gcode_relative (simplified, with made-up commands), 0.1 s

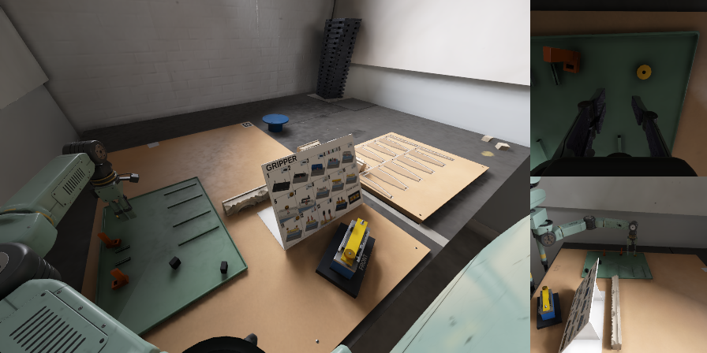R 872 158 68, 3 0 -100, 100 -1 3, 43. Base. Camera 230 -44 577, 67 -41 -62, -52 -86 0

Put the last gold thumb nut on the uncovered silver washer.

G91 G1 X11.2 Y10.2 Z-3.9 A-0.2 B0.0 C4.2 S42.9
